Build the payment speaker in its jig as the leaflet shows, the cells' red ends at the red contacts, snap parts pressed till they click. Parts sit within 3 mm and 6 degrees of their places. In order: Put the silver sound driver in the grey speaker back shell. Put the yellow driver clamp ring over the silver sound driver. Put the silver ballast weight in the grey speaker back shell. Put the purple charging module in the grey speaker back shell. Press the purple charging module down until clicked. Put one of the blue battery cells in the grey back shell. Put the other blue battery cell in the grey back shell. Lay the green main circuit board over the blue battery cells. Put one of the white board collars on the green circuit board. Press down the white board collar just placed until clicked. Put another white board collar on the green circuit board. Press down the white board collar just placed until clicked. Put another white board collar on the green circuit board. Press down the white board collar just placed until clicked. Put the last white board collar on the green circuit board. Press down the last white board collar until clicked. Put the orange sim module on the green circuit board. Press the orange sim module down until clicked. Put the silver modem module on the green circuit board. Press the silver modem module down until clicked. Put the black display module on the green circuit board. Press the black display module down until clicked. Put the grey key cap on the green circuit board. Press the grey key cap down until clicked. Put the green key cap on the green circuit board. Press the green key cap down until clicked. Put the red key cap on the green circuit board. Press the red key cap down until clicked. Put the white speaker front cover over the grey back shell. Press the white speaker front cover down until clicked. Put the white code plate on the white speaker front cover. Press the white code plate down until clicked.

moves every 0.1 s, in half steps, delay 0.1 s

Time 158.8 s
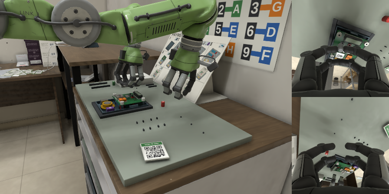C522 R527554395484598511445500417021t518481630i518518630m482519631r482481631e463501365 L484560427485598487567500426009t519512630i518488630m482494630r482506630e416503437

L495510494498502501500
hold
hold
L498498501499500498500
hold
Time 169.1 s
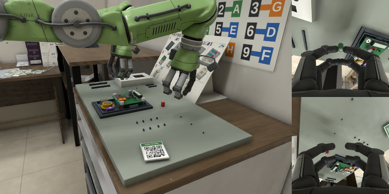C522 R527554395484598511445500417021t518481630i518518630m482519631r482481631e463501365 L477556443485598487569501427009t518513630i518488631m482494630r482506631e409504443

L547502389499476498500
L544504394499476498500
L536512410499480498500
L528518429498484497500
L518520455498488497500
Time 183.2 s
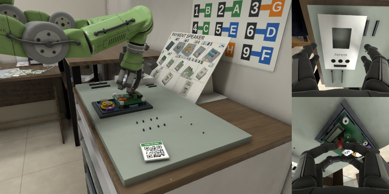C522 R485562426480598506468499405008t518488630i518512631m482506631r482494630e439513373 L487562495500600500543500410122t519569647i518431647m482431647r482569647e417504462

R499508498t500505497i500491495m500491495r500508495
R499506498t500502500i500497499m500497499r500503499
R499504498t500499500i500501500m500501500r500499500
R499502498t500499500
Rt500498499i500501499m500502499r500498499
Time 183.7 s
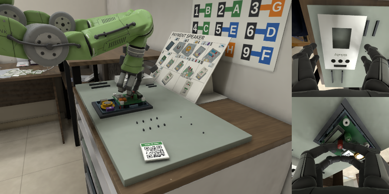C522 R486564426480598506468499405011t518487630i518514631m482507631r482493631e439514373 L487562495500600500543500410122t519569647i518431647m482431647r482569647e417504462

Rt500497500i500502500m500502500r500498500
Rt500494500i500505500m500507500r500493500
Rt500493501i500506500m500509500r500490500
Rt500493501i500503500m500508500r500492500
Ri500499500
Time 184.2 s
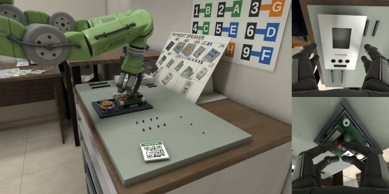C522 R486565426480598506468500405020t518482630i518518631m482513631r482487631e439514373 L487562495500600500543500410122t519569647i518431647m482431647r482569647e417504462

R498496497i500498500
R499490498
R499484498t500500501
R497480500t500504500
R496484498t500508500i500495500m500495500r500505500
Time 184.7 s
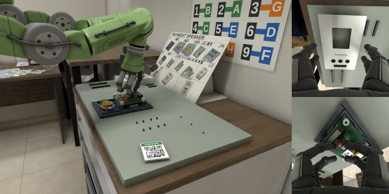C522 R486562426480598506468500405024t518478631i518517631m482517631r482483631e439512373 L487562495500600500543500410122t519569647i518431647m482431647r482569647e417504462

R497490500
Rt500505500i500495500m500495500r500505500
R497498500t500504500i500495500m500494500r500505500
R496500498i500495500m500495500r500505500
R494500499500500497500t500504500i500495500m500494500r500505500
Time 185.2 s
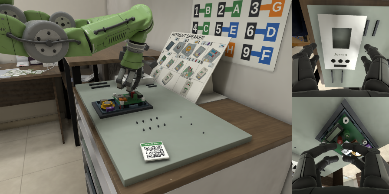C522 R485561426480598506468499405008t518487631i518511631m482511631r482489631e439512373 L487562495500600500543500410122t519569647i518431647m482431647r482569647e417504462

Rt500504500i500495500m500494500r500505500
R496500498t500504500i500495500r500505500
R499500498t500504500
R499504498t500505500m500498499r500503499
R499506498t500501499i500497498m500495497r500504497
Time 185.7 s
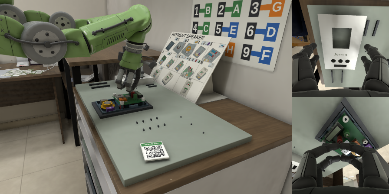C522 R485561426481598506468500405000t518492631i518505631m482506632r482493632e438512373 L486562495500600500543500410122t519569647i518431647m482431647r482569647e417504462

R498508497t500502498i500495497m500494497r500506497
R496512498t500502497i500494496m500493496r500507496
R495516497t500505497i500491495m500490494r500510494
R495520497t500507497i500489494m500488492r500513492
R496522495
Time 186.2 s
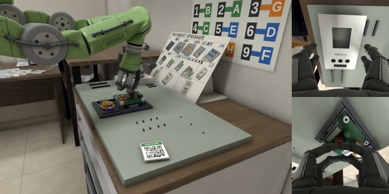C522 R485563426482598507468501405000t518493629i518504629m482506631r482494631e438514373 L486562495500600500543500410122t519569647i518431647m482431647r482569647e417504462

R496522495t500506498
hold
hold
R496512495t500507498i500488495m500486491r500513492 L504506499500502500500
R498502497t500509496i500485493m500483488r500516489 L504512499
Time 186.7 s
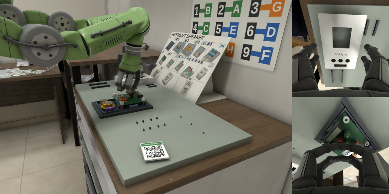C522 R485563426483598507468501405000t518493628i518504628m482506631r482495631e438514373 L486562495500600500543500410122t519569647i518431647m482431647r482569647e417504462

R499492496i500485492r500517489 L503520498
R501484492500502503500t500510495i500484491m500483488r500517488 L502522499t500497500i500503500m500503500r500497500
R504478479500508500500 L499520498500500497500t500495500i500505500m500505500r500495500
R506478459500516497500 L496512498m500505500r500495500
R514484430499526496500 L495506497t500497500i500504500m500505500r500495500
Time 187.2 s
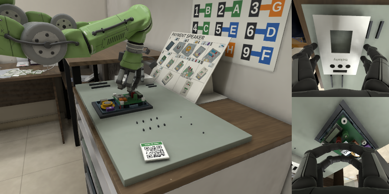C522 R486560423482598507464500407000t518494630i518504630m482505631r482495631e437513371 L488568496501600500542500409115t519565647i518435647m482435647r482565647e417507462

R522492409496536495500 L498500497500500500500t500498500i500504500m500505500r500495500
R527498389495544494500 Lt500498500i500504500m500505500r500501500
R532500378494548492500 Lt500497500i500504500m500499500r500501500
R534500374492548493500t500508494i500487491m500485489r500514490 Lt500499500i500501500m500501500r500499500
R532500376491548495500t500503498i500494496m500492495r500508495 Lt500493502i500510502m500512502r500486502
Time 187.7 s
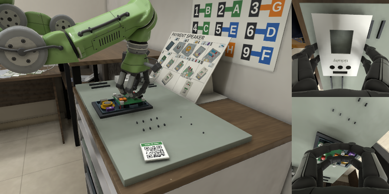C522 R494558397491599509434501425000t518494630i518504630m482505631r482495631e431516358 L487568495501600500542499409108t519563646i518439647m482438646r482564647e417507462

R531498374491550495500t500500499i500499499m500497498r500502498 Lt500485502i500523502m500525502r500475502
R531498374491550495500t500499499 Lt500479502i500532501m500533501r500467501
R530500377489548496500m500497498r500502498 Li500531500m500532500
R528500381489546496500 Lm500531500
R525500396490540497500i500499499m500498498
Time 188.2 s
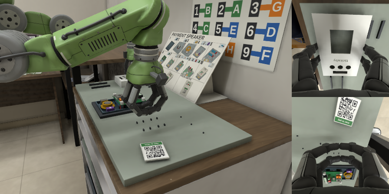C522 R503558365498600505408500461000t518491630i518504630m482506631r482494631e431517350 L487568495501600500542499409104t519561647i518441647m482441647r482561647e417507462

R519500417493532498500
R511500446494520499500
R504498469496512498500i500498499
Rr500502498
R498498497
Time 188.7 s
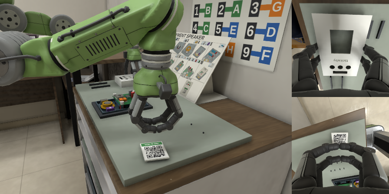C522 R507558349500600501402500482000t518491630i518505630m482506631r482494630e432517348 L487568495501600500542499409104t519561647i518441647m482441647r482561647e417507462

Rt500502500
hold
Rm500498498
hold
hold
Rt500501499
Rr500502499
R498498501
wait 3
Rt500499502i500500502m500500502r500499502
Rt500486512i500515513m500514512r500485513
Rt500461519i500542520m500542520r500458520
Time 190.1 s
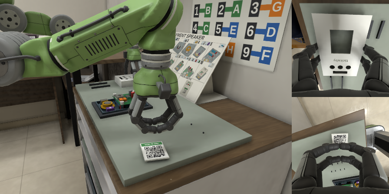C522 R507558349500600500402500482000t518491632i518505632m482507631r482493631e432517348 L487568495501600500542499409104t519561647i518441647m482441647r482561647e417507462

Rt500445515i500561515m500561515r500439515
Rt500454505i500555503m500555504r500446504
Rt500474498r500468496
Rt500487497m500512496
hold
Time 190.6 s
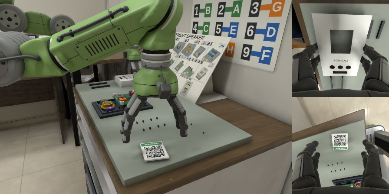C522 R507558349500600500402500482125t519431648i518572648m482574648r482427648e432517348 L487568495501600500542499409104t519561647i518441647m482441647r482561647e417507462

Rt500495498r500499499
Rt500498499
R497504500t500509500i500495500m500494500r500506500
R497510500t500513500i500489500m500488500r500512500 L497498500
R497518500t500512500i500488500m500489500r500512500 L497490500
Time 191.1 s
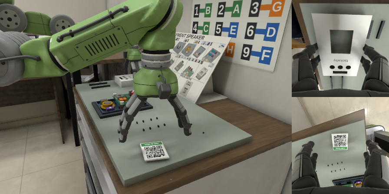C522 R507559349500600500402500482125t519430647i518571647m482571647r482429647e432518348 L487568495501600500542499409104t519561647i518441647m482441647r482561647e417507462

R498526501t500509500i500489500m500490500r500511500 L497480500
R498528501t500506500i500489500m500489500r500511500 L498464497500496500500
R497522500500500500500t500505500i500489500m500489500r500511500 L497450490500490500500
R497514500t500504500i500489500m500489500r500511500 L495442481500480500500
Rt500506500i500489500m500489500r500511500 L494444469500466500500
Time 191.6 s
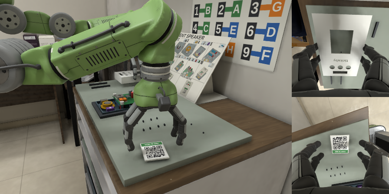C522 R507565349500600500402500482093t519444647i518553647m482553647r482447647e432521348 L487560494501600500547499411104t519561647i518441647m482441647r482561647e416504461

R499500498t500507500i500490500m500489500r500510500 L493456459500454500500
Rt500508500i500496500m500496500r500505500 L493474452498444501500
Rt500509500i500496500m500496500r500504500 L493488449498440501500
Rt500501500i500499500m500499500r500501500 L492496448500438500500
Rt500501500i500490499m500490499r500510499 L491498446500438500500
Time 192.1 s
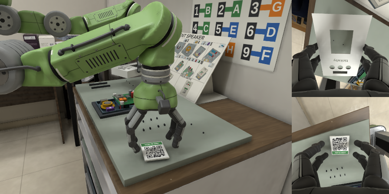C522 R507566349500600500402500482071t518455647i518543647m482543647r482458647e432521348 L486552483501600500581499442104t519561647i518441647m482441647r482561647e414505455

Ri500499500m500499500r500501500 L491498446498436501500
Rt500504500 L492498448498436501500
Rt500505500m500503500 L492500448500438500500
L492500448500438500500
L490498449498438501500
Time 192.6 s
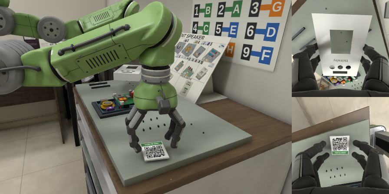C522 R507566349500600500402500482067t518458647i518541647m482541647r482460647e432521348 L485552468501600501600499496104t519561647i518441647m482441647r482561647e412510449

L490498449498438501500
L491500446498438501500
L492500448500436500500e497506480
L492496448500436500500e496500478
L491498446500438500500
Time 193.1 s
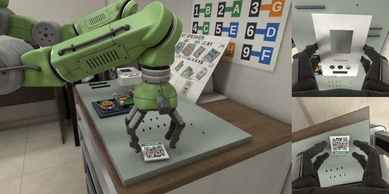C522 R507566349500600500402500482066t518459647i518541647m482541647r482459647e432521348 L484552455500600501586499551104t519561647i518441647m482441647r482561647e410512444

L491500446500438500500
L492498448500436500500
L492498451498436501500
L492498451497438500500
L492498448499438498500
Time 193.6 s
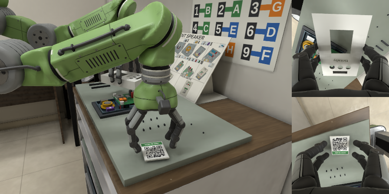C522 R507566349500600500402500482066t518459647i518541647m482541647r482459647e432521348 L482552441499600501544500590104t519561647i518441647m482441647r482561647e409516439

L491498446500438500500
L490498449500438500500
L490498449498438501500
L492498451498440501500
L493500455499444498500
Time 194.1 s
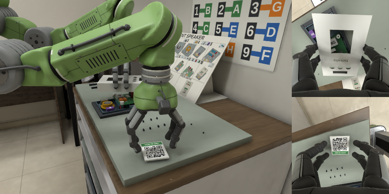C522 R507566349500600500402500482066t518459647i518541647m482541647r482459647e432521348 L481552427499600500489499599104t519561647i518441647m482441647r482561647e409517434

L493504462499454498500
L493506472500466500500
L495506484500480500500
L496502495500490500500
L497500500
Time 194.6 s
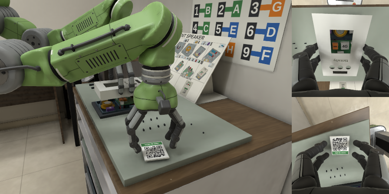C522 R507566349500600500402500482066t518459647i518541647m482541647r482459647e432521348 L480554419500600501458499591104t519561647i518441647m482441647r482561647e409519431

L497498500497500500500
hold
hold
L497498502
hold
hold
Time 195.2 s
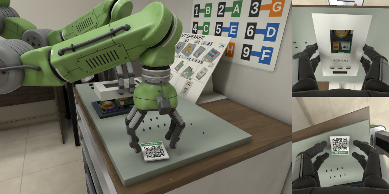C522 R507566349500600500402500482066t518459647i518541647m482541647r482459647e432521348 L480554419500600500458500591104t519561647i518441647m482441647r482561647e409519431

hold
hold
hold
L497498502
hold
L497498502
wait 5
L500504503502498499500
L500512503
L500522503500498500500e498508501
L498528504500498500500e496508501
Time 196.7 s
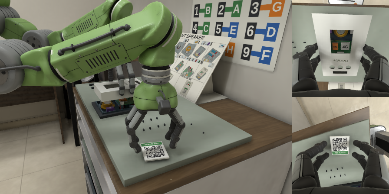C522 R507566349500600500402500482066t518459647i518541647m482541647r482459647e432521348 L480556419500600500457500590104t519561647i518441647m482441647r482561647e409520432

L497534502e494510502
L496532501t500485501i500523501m500523501r500475501e494512502
L497524500t500495501i500508501m500508501r500492501
L497516500t500501500i500499500m500499500r500501500
L498508501t500501500i500499500m500499500r500501500
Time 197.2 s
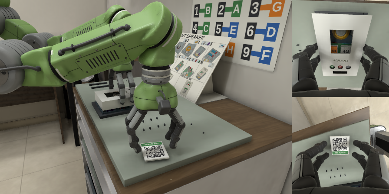C522 R507566349500600500402500482066t518459647i518541647m482541647r482459647e432521348 L480564419500600500456500590106t519562647i518440647m482440647r482562647e407523432

Lt500502500i500499500m500499500r500502500
Lt500502500i500498500m500498500r500502500
Lt500504500i500497500m500497500r500504500
Lt500503500r500502500
Li500498500m500497500
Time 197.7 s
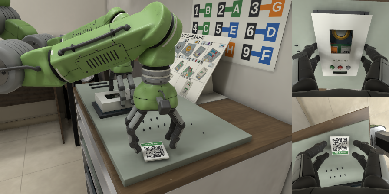C522 R507566349500600500402500482066t518459647i518541647m482541647r482459647e432521348 L480564420500600500456500590114t519566647i518437647m482436647r482566647e407523432

Li500498500
L497492500t500499500
L497486500
L498480501i500499500
L498476501
L497476502
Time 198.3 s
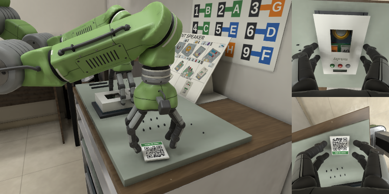C522 R507566349500600500402500482066t518459647i518541647m482541647r482459647e432521348 L480562419500600500456500590117t519566647i518434647m482434647r482566647e408522432

Re503502500 L496482501t500497500i500502500m500503500r500497500e500480500
L497488502t500492500i500508500m500508500r500491500
Lt500489500i500511500m500512500r500488500
Lt500491500i500511500m500512500r500488500
L497498500t500494500i500510500m500505500r500495500
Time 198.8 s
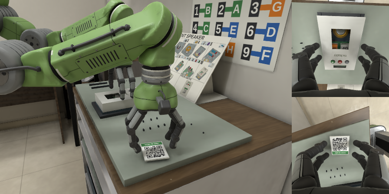C522 R507566349500600500402500482066t518459647i518541647m482541647r482459647e432521348 L480558420500600500456500590099t519557647i518442647m482443647r482556647e408519432

Lt500496500i500504500m500505500r500495500
L497500500i500499500m500501500r500499500
Lt500492500i500520499m500522499r500478499
L496500501499500498500t500502500i500502500m500502500r500499500
Lt500499500i500502500m500501500r500499500
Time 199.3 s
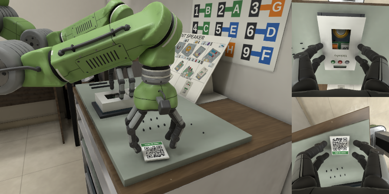C522 R507566349500600500402500482066t518459647i518541647m482541647r482459647e432521348 L480559419500600500456500590077t519549647i518456647m482457647r482543647e407519432

Li500492500m500491500r500509500
hold
hold
L498502501
L498506501
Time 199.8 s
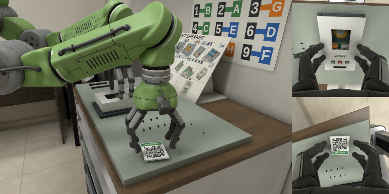C522 R507566349500600500402500482066t518459647i518541647m482541647r482459647e432521348 L480559419500600500456500590083t519550647i518450647m482451647r482549647e407520432

L496508501
L496510501
L494516502
L492526503
L491530502
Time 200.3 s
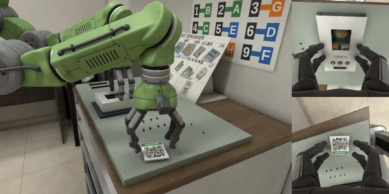C522 R507566349500600500402500482066t518459647i518541647m482541647r482459647e432521348 L480560419501600500456501590083t519550647i518450647m482450647r482550646e407520432

L492534503
L492534503r500500501
hold
Lm500499500
Li500499501
L491532505t500502500i500497501m500497500r500501502
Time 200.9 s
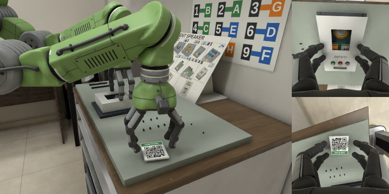C522 R507566349500600500402500482066t518459647i518541647m482541647r482459647e432521348 L480560419501600500456501590084t519550647i518451646m482451646r482551646e407521432

R502506503 L492520503t500503500i500495501m500495500r500503502
R501514504 L495506504t500504500i500494501m500494500
R501522504 L493490511t500502500r500505501
R500526503t500503500i500497500m500497500r500503500 L489472521i500494500m500499500r500506501
R497522502t500505500i500495500m500495500r500505500 L480452546t500505500i500494500m500495500r500509499
R494516502t500505500m500495500 L467446572t500511500i500490500m500490500r500511499
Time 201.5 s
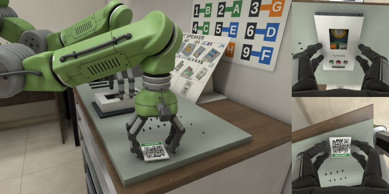C522 R508571350500600500402500482063t518460647i518540647m482540647r482460647e431524348 L479557422500600500456500590093t519554647i518444647m482445646r482555648e405518434

Rt500505500i500495500m500495500r500505500 L457452597t500516500i500486500m500485500r500514499
R496508501t500505500i500495500m500495500r500505500 L451464615t500514500i500486499m500485500r500515499
Rt500505500i500495500m500495500 L451480625t500510500
Rt500500499i500495500m500499500r500505500 L450494628i500496500
Ri500499500 L452500627
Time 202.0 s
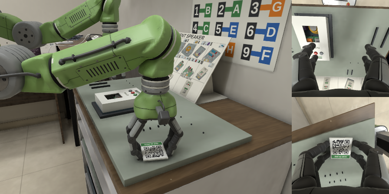C522 R507572350500600500402500482056t519466647i518538647m482537647r482463647e432524348 L467547450501600499456501590126t519573647i518427646m482426646r482574646e394513442

Rm500499500r500505500 L453500621
Ri500499500m500499500r500505500 L456500606
Ri500499500m500499500r500505500 L462500588
Ri500499500m500499500r500505500 L475500558
L485500532
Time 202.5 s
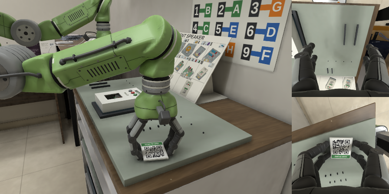C522 R508572350500600500402500482058t519465646i518539647m482538647r482464647e432524348 L456547477501600499456501590126t519574647i518426647m482426647r482575646e389511448

Ri500499500m500499500r500505500 L493500513
Ri500499500m500499500
Rm500499500r500505500
Ri500499500
Rt500502500i500497500m500497500r500504499
Rt500505499i500491499m500491499r500509498
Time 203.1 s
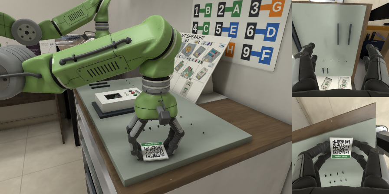C522 R508572350501600500402501482058t519465646i518540646m482538646r482464647e432524348 L454547479500600500456500590126t519574647i518426647m482426647r482575646e389511448

Rt500507499i500488499m500488499r500512498
Rm500489499
Rt500506500i500489499m500489499r500511499 L502500499
hold
hold
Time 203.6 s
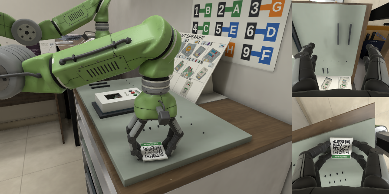C522 R507572350500600500402500482054t519468646i518538646m482537646r482467646e432524348 L455547479500600500456500590126t519574647i518426647m482426647r482575646e389511448

Rt500505499i500489499 L499500498
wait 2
R497504500
R497498500
R500486500
R505474503
R506458513500506500500
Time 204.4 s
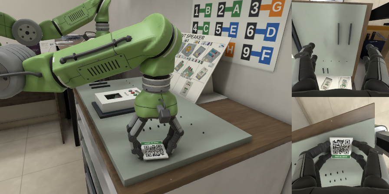C522 R508569350500600500402500482053t519468646i518537646m482536646r482467647e432523348 L455547479500600500456500590126t519574647i518426647m482426647r482575646e389511448

R502444529500516500500
R494440553500528500500 Le499480498
R484448576500540500500
R470464598500552500500
R458480612500558500500
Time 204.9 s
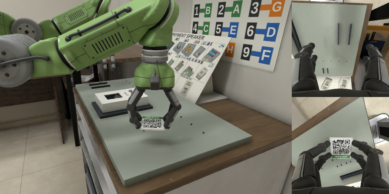C522 R505557366501600500401501511053t519468646i518537646m482536646r482466647e433518352 L455547479500600500456500590126t519574647i518426647m482426647r482575646e389511448

R447492618500562500500
R440496618501562502500
R432500614501562502500
R430500611501562502500
R428500605503562500500
